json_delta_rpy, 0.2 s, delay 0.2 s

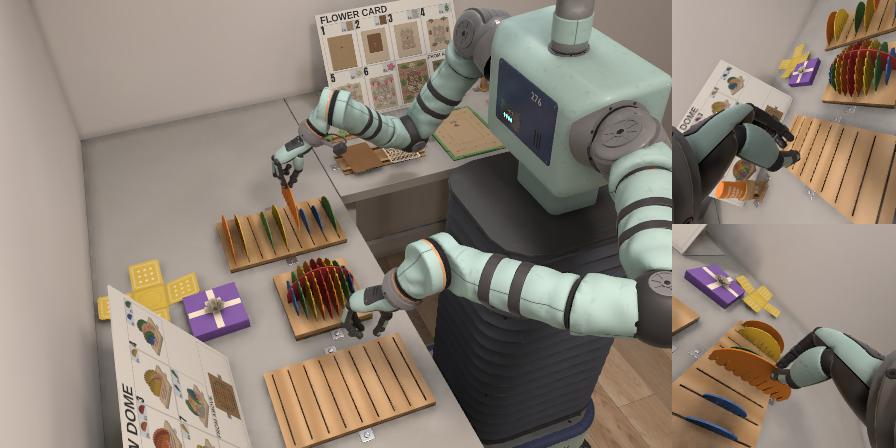R 494 -241 135, 11 0 -99, 99 -12 11, 0, tips 13 34 104, 14 44 106, 5 37 59. L 486 226 170, 0 0 -100, -88 48 0, 13, tips 13 -26 104, 18 -52 105, 3 -52 105. Base. Camera 721 828 972, -22 -72 -66, -94 33 -4

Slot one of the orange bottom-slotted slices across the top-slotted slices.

{"right": {"position": {"x": 1.5, "y": 27.0, "z": 11.2}, "rotation": {"roll": 0.1, "pitch": -0.1, "yaw": 11.6}, "middle": {"middle_x": 0.0, "middle_y": 0.0, "middle_z": -1.6}}}
